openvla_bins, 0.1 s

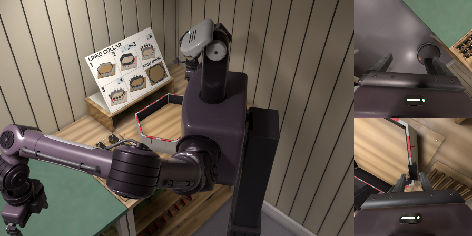R 69 -149 1946, -7 89 44, 24 -42 88, 39. L -373 275 962, 0 75 66, 17 -66 74, 110. Base. Camera 1313, 0 -75 -67

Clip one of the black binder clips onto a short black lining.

128 127 129 127 127 128 140 128 128 128 128 128 128 255 128 128 128
